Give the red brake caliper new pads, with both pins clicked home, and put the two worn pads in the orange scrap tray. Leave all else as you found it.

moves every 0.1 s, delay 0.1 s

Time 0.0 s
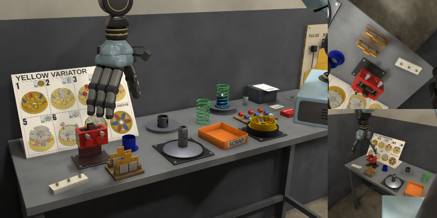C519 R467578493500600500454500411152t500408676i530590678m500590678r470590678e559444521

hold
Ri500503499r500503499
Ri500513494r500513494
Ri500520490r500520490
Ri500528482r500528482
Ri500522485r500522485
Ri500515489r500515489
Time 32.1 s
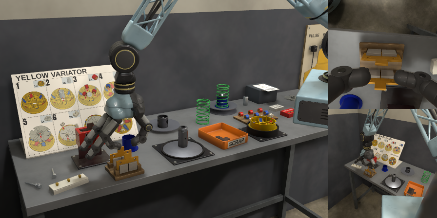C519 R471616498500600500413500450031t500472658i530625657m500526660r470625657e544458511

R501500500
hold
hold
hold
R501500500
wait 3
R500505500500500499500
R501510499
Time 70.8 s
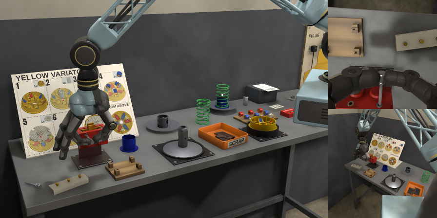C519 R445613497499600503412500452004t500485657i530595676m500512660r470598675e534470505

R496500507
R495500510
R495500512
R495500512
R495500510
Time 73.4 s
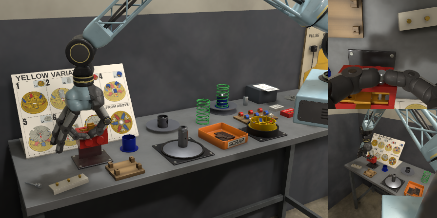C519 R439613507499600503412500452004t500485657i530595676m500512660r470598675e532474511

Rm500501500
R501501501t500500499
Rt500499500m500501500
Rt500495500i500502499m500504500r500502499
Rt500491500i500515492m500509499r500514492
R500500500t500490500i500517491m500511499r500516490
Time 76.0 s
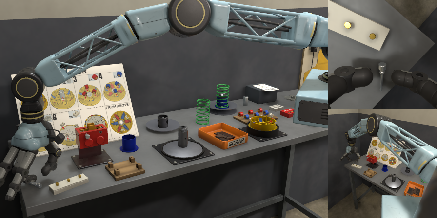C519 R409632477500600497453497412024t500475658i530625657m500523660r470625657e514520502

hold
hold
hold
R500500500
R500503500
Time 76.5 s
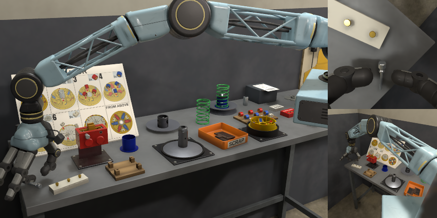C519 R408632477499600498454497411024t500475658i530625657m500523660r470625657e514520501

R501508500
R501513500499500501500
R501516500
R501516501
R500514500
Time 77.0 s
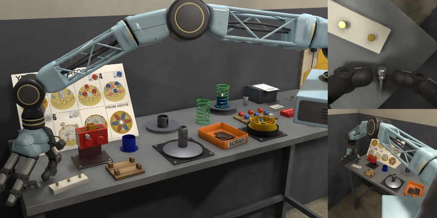C519 R409637477499600497454496411024t500475658i530625657m500523660r470625657e514522502

R500509500
R500504500
hold
Rt500501500m500498500
Rt500504500m500495500
hold
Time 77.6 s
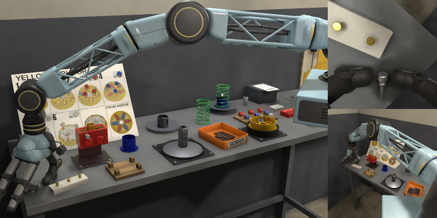C519 R408640477499600497454496411024t500475658i530625657m500522660r470625657e513525501

Rt500504500m500495500
Rt500503500m500495500
Rt500503501m500495500
Rt500503501m500495500
Rt500503501m500498500
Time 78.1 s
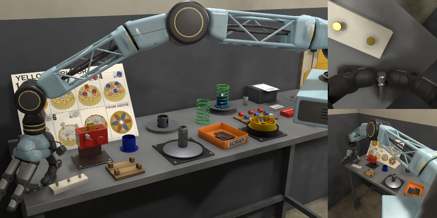C519 R408640477498600497454496411013t500480657i530625657m500516660r470625657e513525501

Rt500501499i500499501m500496498r500499501
Rt500505496i500496504m500489493r500494505
Rt500509494i500493506m500483489r500493506
Rt500510494i500491507m500483489r500492506
Rt500511494i500490508m500483491r500492506
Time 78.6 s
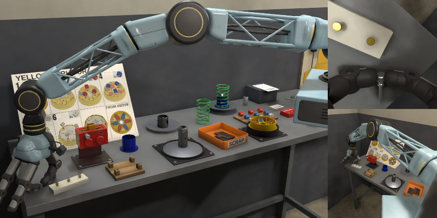C519 R408640477499600497454496411007t500482657i530621660m500512659r470621660e513525501

Ri500493505m500484492r500492506
Ri500496502r500492505
Ri500498501r500492505
Ri500496503r500492505
Ri500493504r500492505
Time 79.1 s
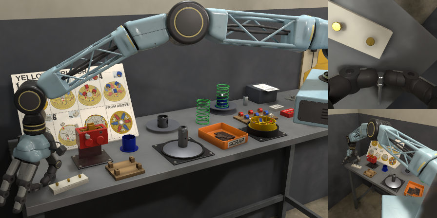C519 R408640477498600497454496411006t500482657i530608670m500511659r470609668e513525501

R500498500t500517490i500496502m500475484r500492504
R500494500t500523485i500500499m500467475r500492504
R500488500t500523484i500498501m500467474r500494503
R501481501t500524484i500495502m500465472r500496502
R505477502500502501500t500523485i500493504
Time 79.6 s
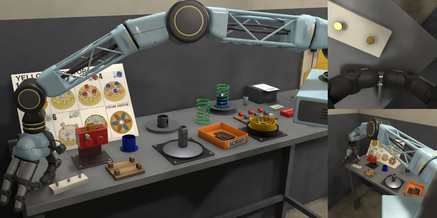C519 R409638477498600497454496411004t500484656i530605672m500511659r470598675e514524502

R514478505498506502500r500498501
R523481508497510504500i500495502
R529484510496513505500
R532486510496514505500
R535487511495515506500
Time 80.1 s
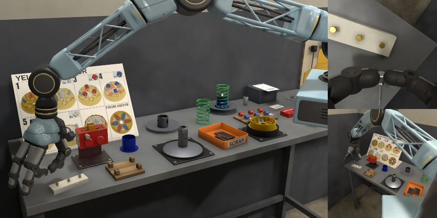C519 R416629480493600494444491418004t500484657i530595676m500511659r470595676e519501506

R539486512495516506500
R542484514494518507500
R543484514494518507500
R542485515494518506500
R541485515495518506500
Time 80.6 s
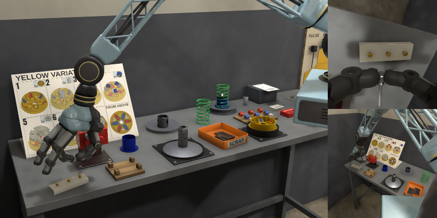C519 R435622486478597489425476439004t500484657i530595676m500511659r470595676e532474512

R539484520496513504500
R538483526498507502500
R530486527
R520491520
R509496509
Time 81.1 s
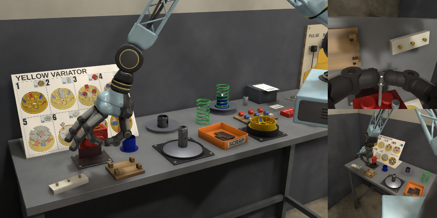C519 R453614496468594489416467456004t500484657i530595676m500511659r470595676e545457518

hold
R500499501
hold
hold
R499500503
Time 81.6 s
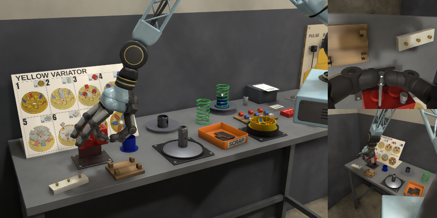C519 R456612499469594489416467456004t500484657i530595676m500511659r470595676e547455520

R498500506499500499500
R497501506
R498502505
R499502501
R498501502
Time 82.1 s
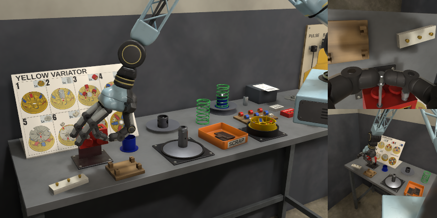C519 R455613501470595488416468456004t500484657i530595676m500511659r470595676e546456523

R498501504
R498500505
R496499507
R495499510
R494500513
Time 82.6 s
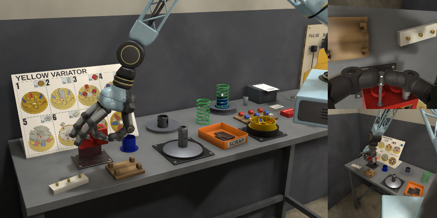C519 R454613503470595488416468456004t500484657i530595676m500511659r470595676e545457524

R495500512
R495500510
R495500510
R496500507
R497499508
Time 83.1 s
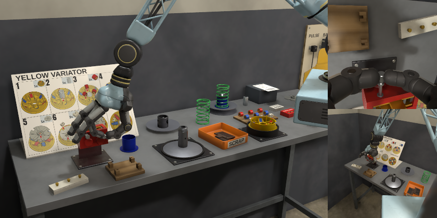C519 R452613507470595488416468456004t500484657i530595676m500511659r470595676e545458528

R496499509
R496499510
R494500513
R494500515
R493500515
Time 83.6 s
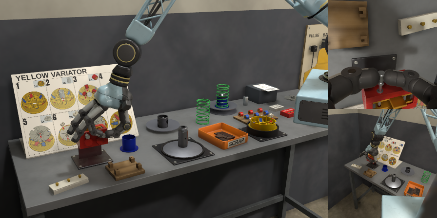C519 R451613509470595488416468456004t500484657i530595676m500511660r470595676e544459529

R493500514
R495500511
hold
hold
R498500506
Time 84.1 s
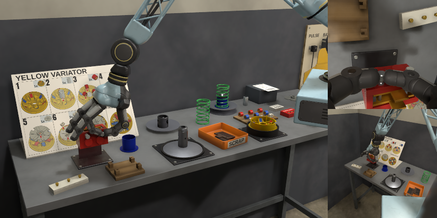C519 R449613512470595488416468456004t500484657i530595676m500511660r470595676e544460531

R499500503
R500500501
R501500500
R501500500m500464470
hold
hold
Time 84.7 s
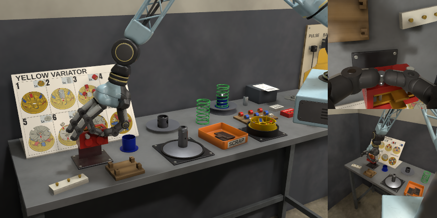C519 R450613512470595488416468456004t500484657i530595676m500512660r470595676e544459531

R500500500t500512493m500479487
Rt500500501m500499500
Rt500499500
Rm500501500
R500501500t500499499
Rm500500499
Rt500495499i500502499m500504499r500502499
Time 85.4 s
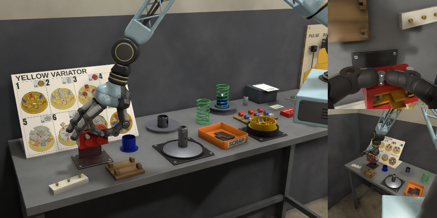C519 R450613512470595488416468456008t500482657i530595676m500514660r470595676e544459531

Rt500491501i500515492m500510500r500515492
Rt500490501i500517491m500511500r500517491
Rt500495501i500517490m500507500r500517490
Rt500499500i500515489m500502500r500516489
Ri500513490m500499500r500513490
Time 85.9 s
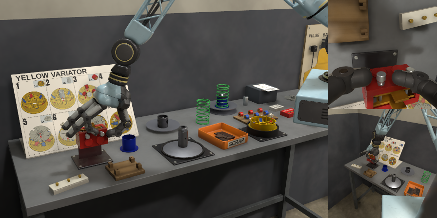C519 R450613512470595488416468456027t500474657i530612667m500524660r470612667e544459531

R502500497i500510492r500510492
R505500491t500501501i500506495
R509495482500500499500t500497501m500504500
R515487473501500497500t500493500m500507500
R518474469503499492500t500490500m500511500r500501499e514481460
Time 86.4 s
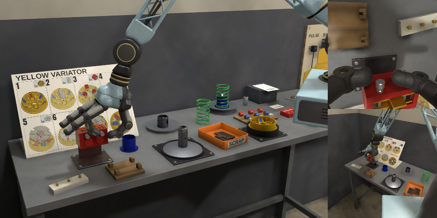C519 R452612507471595488416468456027t500474658i530624657m500524660r470624658e545458528

R517460471506499487500t500488504m500512504e517479455
R514452475507499484500t500489508m500512509e516482460
R512452481507500483500
R510460485506500486500
R507472489504500490500
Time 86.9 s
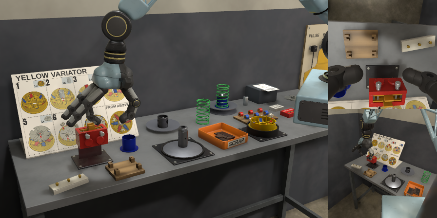C519 R460595496490599496412489453057t500460664i530624657m500540667r470624657e552449510

R504484494502500494500
R501494499501500497500
R500499500
Rt500499500
hold
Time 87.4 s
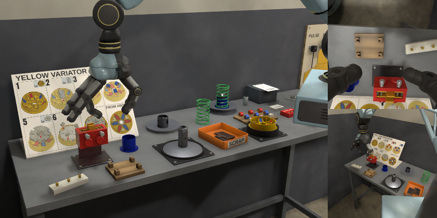C519 R462587493500600500412500453059t500458666i530624657m500541669r470625657e554448507

hold
hold
hold
hold
hold
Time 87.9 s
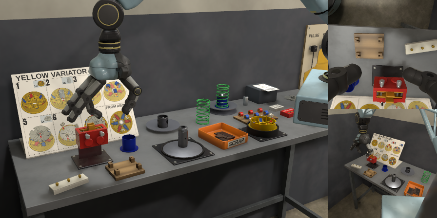C519 R462587493500600500412500453060t500457667i530624657m500541669r470625657e554448507

hold
hold
hold
hold
hold
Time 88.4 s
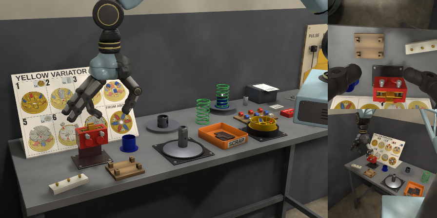C519 R462587493500600500412500453060t500457667i530624657m500541669r470625657e554448507

done
